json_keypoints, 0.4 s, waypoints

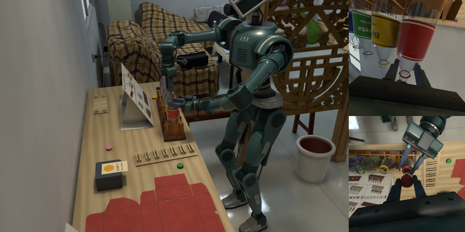R 495 -17 288, 0 0 -100, -4 100 0, 30. L 486 -16 206, 76 -65 -1, 65 76 -1, 39. Base. Camera 952 1461 971, -27 -83 -48, -94 33 -4
{"right": {"points": [495.0, -17.1, 408.2, 495.6, -41.6, 288.1, 493.7, 8.5, 288.4]}, "left": {"points": [394.5, 61.7, 206.8, 505.1, 6.4, 205.8, 466.5, -38.8, 206.1]}, "base": [0.0, 0.0, 0.000]}

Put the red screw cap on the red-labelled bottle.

{"right": {"points": [486.7, -16.8, 383.1, 487.0, -36.3, 263.0, 485.5, 3.8, 263.2]}, "left": {"points": [394.4, 61.7, 206.5, 503.2, 4.3, 205.8, 468.4, -36.6, 206.1]}, "base": [0.3, 0.0, 0.000]}
